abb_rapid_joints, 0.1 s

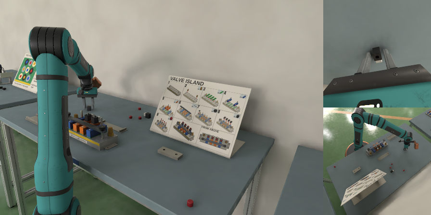R joints -31 9 104 0 57 0, 665 362 25, 15 9 -99, -52 85 0, 36. Camera -385 -568 469, 88 37 -31, 40 -92 4
MoveAbsJ [-30.9,9.3,103.6,-0.1,57.1,-0.5], vmax, fine, tool0;
g_MoveTo 36.0;

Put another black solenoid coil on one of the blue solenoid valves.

MoveAbsJ [-30.9,9.3,103.5,-0.2,57.2,-0.5], vmax, fine, tool0;
g_MoveTo 10.0;
